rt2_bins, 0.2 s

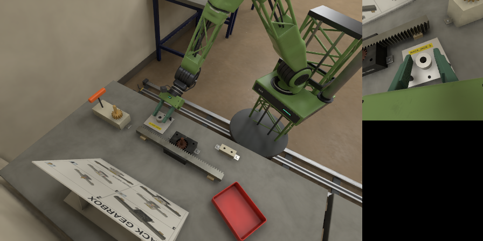R 869 -131 29, 79 25 -56, 30 -95 0, 50. Base. Camera 1104 368 763, -35 -48 -81, -84 55 4

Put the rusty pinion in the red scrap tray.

0 128 129 149 128 128 128 132 128 128 128
